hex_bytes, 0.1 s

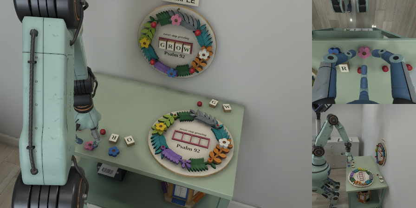R -198 773 669, 0 100 0, -67 0 74, 45, tips 0 -31 147, 27 15 146, -26 15 146. Base. Camera 812, 3 67 74, 100 -4 0

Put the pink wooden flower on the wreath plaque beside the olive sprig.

8018068538017FF7E4AE4800800800800800800800800800800800800
